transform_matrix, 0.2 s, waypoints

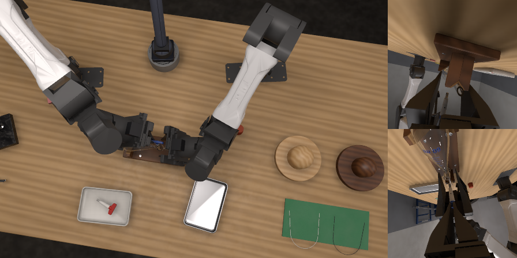R 303 -29 147, 15 73 -67, -98 20 1, 5. L 310 -2 53, -14 -87 -46, 99 -14 -4, 46. Camera 440 78 914, -21 1 -98, 4 100 0
right matrix: -0.142 -0.979 0.148 0.303 -0.653 0.205 0.729 -0.029 -0.744 0.006 -0.669 0.147; gripper: 0.005
left matrix: 0.031 0.989 -0.142 0.310 0.464 -0.140 -0.875 -0.002 -0.885 -0.039 -0.463 0.053; gripper: 0.046

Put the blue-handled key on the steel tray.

right matrix: -0.144 -0.979 0.146 0.302 -0.655 0.205 0.727 -0.030 -0.741 0.009 -0.671 0.147; gripper: 0.000
left matrix: -0.072 0.996 -0.054 0.310 0.510 -0.010 -0.860 0.009 -0.857 -0.089 -0.507 0.053
